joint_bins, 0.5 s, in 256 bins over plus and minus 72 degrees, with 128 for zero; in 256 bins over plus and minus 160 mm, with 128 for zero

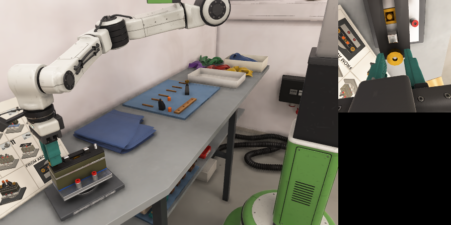R joints -42 81 -98 70 85 -80 -141, 540 610 1003, 0 -1 -100, -96 27 0, 33. Torso joints 550. Base. Camera -35 934 1397, 47 -78 -42, -86 -50 -3

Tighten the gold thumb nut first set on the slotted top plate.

128 128 128 128 128 128 127 5 128 128 128 128
